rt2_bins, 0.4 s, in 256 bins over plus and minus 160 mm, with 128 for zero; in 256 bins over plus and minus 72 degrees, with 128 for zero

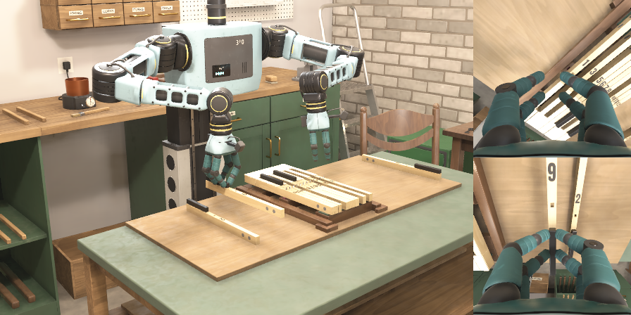R 426 -273 114, 0 0 -100, 3 -100 0, 4, tips 18 -9 130, 19 11 130, -19 11 130, -19 -9 131. L 457 80 126, 11 6 -99, 72 -69 3, 22, tips 19 19 131, 19 -19 131, -19 -19 131, -19 19 131. Base. Camera 1696 -1213 652, -76 59 -29, 62 78 -2

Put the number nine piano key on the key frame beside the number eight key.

0 132 203 136 126 128 127 255 128 128 128 128 128 128 128 128 128 128 128 128 138 188 128 119 120 183 206 128 128 128 128 128 128 128 128 128 128 128 128 128 128 128
